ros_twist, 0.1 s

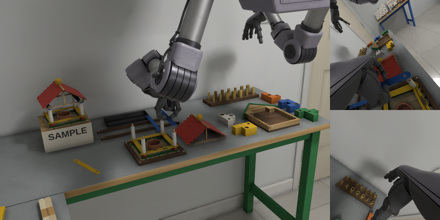R 511 -259 317, 0 0 -100, 100 0 0, 96, tips 15 -12 123, 26 105 124, 5 106 125, -16 106 122, -40 102 103. L 277 278 117, 0 0 -100, -18 98 0, 4, tips 15 -31 109, 22 -56 110, 5 -45 64, -12 -42 58, -28 -39 53. Base. Camera -826 727 628, 86 -34 -37, -39 -92 -5

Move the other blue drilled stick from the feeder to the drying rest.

right_twist: {linear: {x: 0.000, y: 0.000, z: 0.000}, angular: {x: 0.00, y: 0.00, z: 0.00}}
right_gripper: {position: 0.096}
right_thumb: {thumb_x: 0.000, thumb_y: 0.000, thumb_z: 0.000}
right_index: {index_x: 0.000, index_y: 0.000, index_z: 0.000}
right_middle: {middle_x: 0.000, middle_y: 0.000, middle_z: 0.000}
right_ring: {ring_x: 0.000, ring_y: 0.000, ring_z: 0.000}
right_little: {little_x: 0.000, little_y: 0.000, little_z: 0.000}
left_twist: {linear: {x: 0.111, y: -0.056, z: 0.015}, angular: {x: 0.00, y: 0.00, z: 0.00}}
left_gripper: {position: 0.000}
left_thumb: {thumb_x: 0.000, thumb_y: 0.000, thumb_z: 0.000}
left_index: {index_x: 0.000, index_y: 0.000, index_z: 0.000}
left_middle: {middle_x: 0.000, middle_y: 0.000, middle_z: 0.000}
left_ring: {ring_x: 0.000, ring_y: 0.000, ring_z: 0.000}
left_little: {little_x: 0.000, little_y: 0.000, little_z: 0.000}
cmd_vel: {linear: {x: 0.000, y: 0.000}, angular: {z: 0.00}}
